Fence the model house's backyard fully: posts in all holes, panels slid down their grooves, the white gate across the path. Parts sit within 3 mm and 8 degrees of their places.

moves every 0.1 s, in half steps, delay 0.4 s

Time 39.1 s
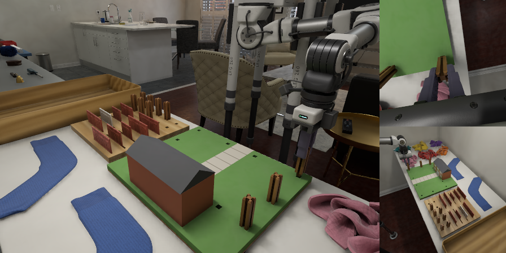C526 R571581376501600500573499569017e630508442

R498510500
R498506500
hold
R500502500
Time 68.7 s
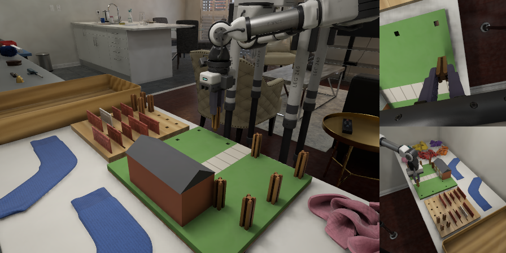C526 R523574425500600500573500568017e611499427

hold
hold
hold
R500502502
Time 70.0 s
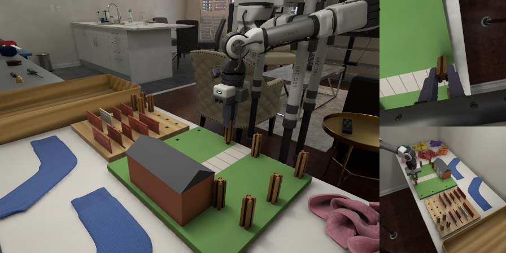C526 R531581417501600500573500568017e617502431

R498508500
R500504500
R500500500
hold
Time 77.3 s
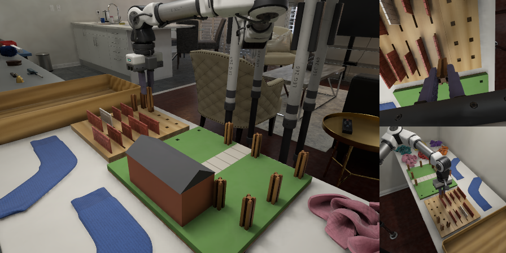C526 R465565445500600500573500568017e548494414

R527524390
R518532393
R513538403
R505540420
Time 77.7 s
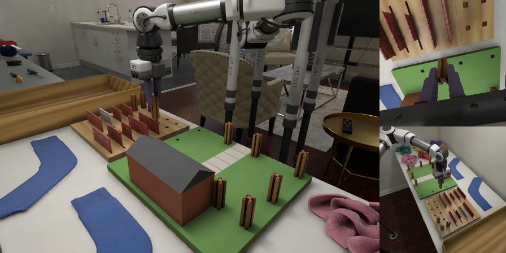C526 R473566422500600500573500568017e562497412

R499538437
R497528459
R497518475
R497508490
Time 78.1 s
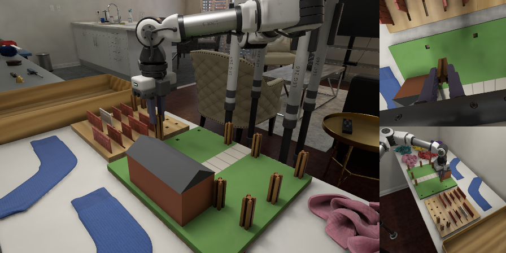C526 R478572400500600500573499568017e567503411

hold
R500500500
hold
hold
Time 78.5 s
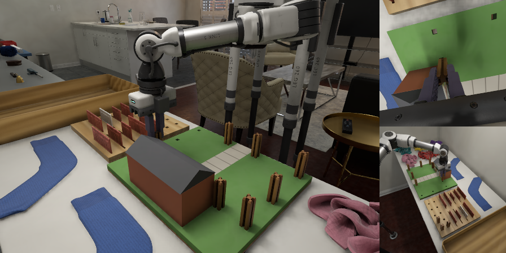C526 R478578391500600500573500568017e565507410

R500502500
R500504498
R500506496
R500506496
R500508498
R500510498
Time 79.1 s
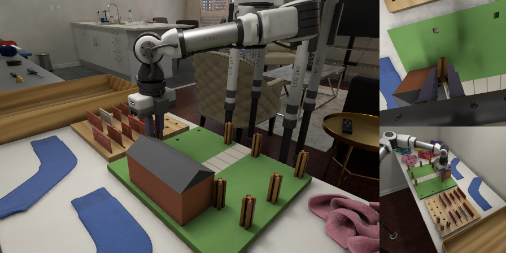C526 R478579390500600500573500568017e565507410

R500510500
R500512500
R500512500
R500512500
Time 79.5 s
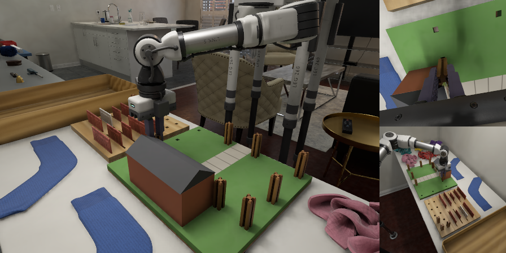C526 R478580390500600500573500568017e565508409

R500510500
R500510500
R500506500
hold
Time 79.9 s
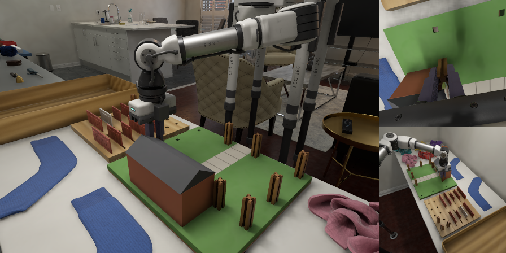C526 R478583390500600500573500568017e565509409

hold
R500504500500500500515
hold
hold
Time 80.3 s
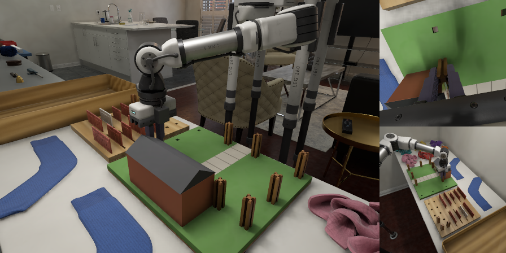C526 R478584390500600500573500568017e564510409

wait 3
R500490500
R500476500
R500460504
R498450514
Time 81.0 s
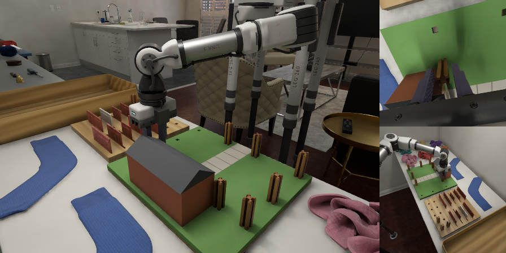C526 R478585390500600500573500568032e565510409

R494452536
R486464567
R481480593
R480490604
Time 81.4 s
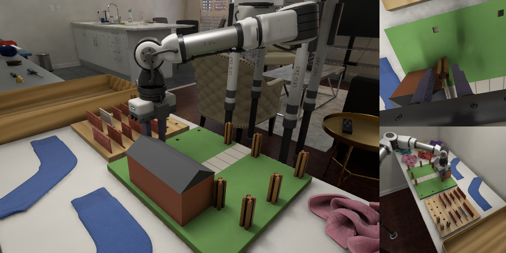C526 R478580390500600500573500568032e565508409

R480496608
R480498608
R480498608
R480498608
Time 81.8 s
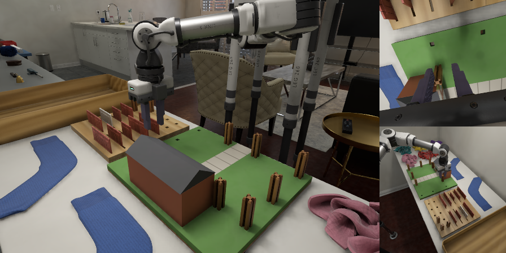C526 R475573402500600499573500568032e564502410

R480498608
R480498608
R480498608
R480498608
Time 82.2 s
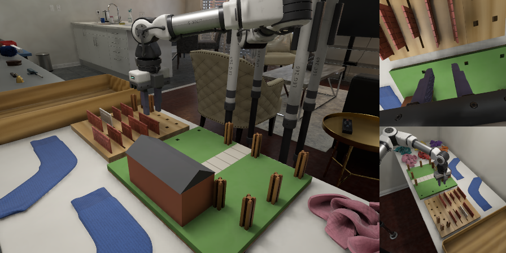C526 R471572425500600499573500568032e559499411

R480498608
R480498608
R480500604
R483500599
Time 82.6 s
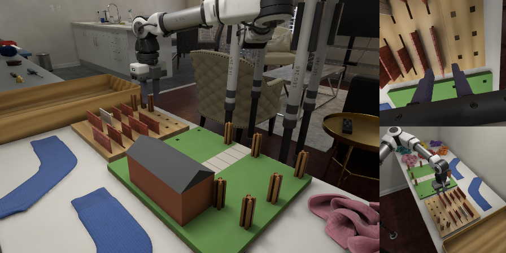C526 R466571447500600499573501568032e548497413

R484506587
R488512569
R491518547
R495520526
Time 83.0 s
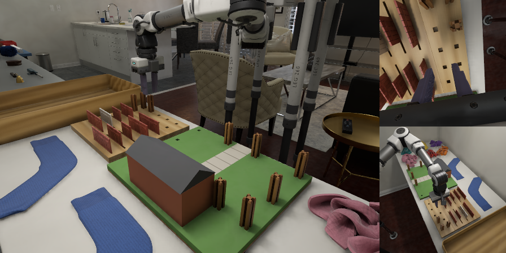C526 R462571470500600499573501568032e532495417

R497516510
hold
hold
hold
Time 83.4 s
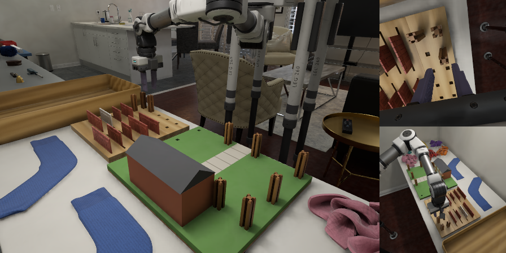C526 R459573485500600499573501568032e521495422

R500512500
R500524500
R500534500
R500538500
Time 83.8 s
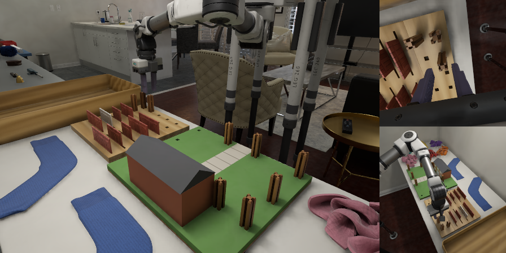C526 R459575486500600499573501569032e519496423

R500532500
R500520500
R500508500
hold
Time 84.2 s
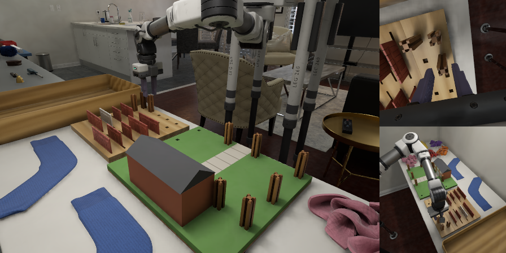C526 R459581486500600499573500568032e518498423

hold
R500500500502500500468
hold
R500500498500500500500
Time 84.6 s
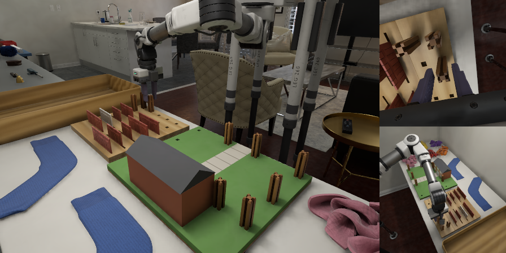C526 R459584486500600499573501568032e517501423

hold
R500500500
hold
R500492500
R500476500
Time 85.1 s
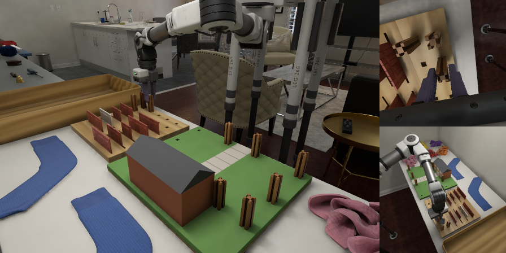C526 R459584486500600500573500568018e518501422

R501456494
R502436482
R503430458
R506440426
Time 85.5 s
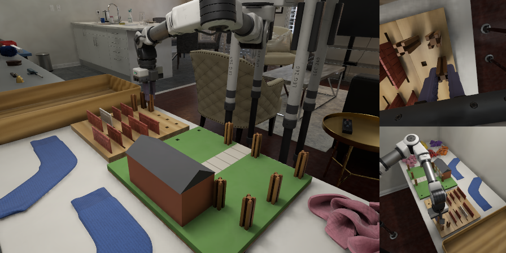C526 R459583486500600500573500568017e518501422

R507458402
R508474392
R508484390
R509490388
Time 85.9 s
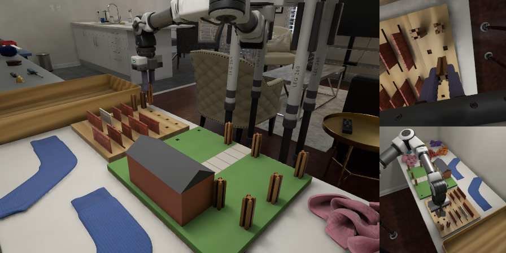C526 R459572482500600500573500568017e523495421

R509494388
R509496388
R509496388
R509498388
